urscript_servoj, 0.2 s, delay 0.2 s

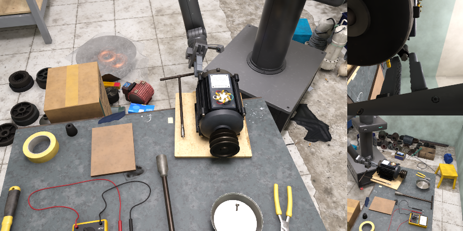R joints 61 94 18 104 -92 -71 60, 509 -98 158, 82 57 0, -13 18 98, 15. Camera 1180 293 871, -50 -38 -78, -59 81 -1
servoj([1.0674, 1.6436, 0.3074, 1.8148, -1.5989, -1.2428, 1.0508])
rq_move(220)

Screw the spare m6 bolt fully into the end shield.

servoj([1.0773, 1.6455, 0.3143, 1.8168, -1.6114, -1.2398, 0.6144])
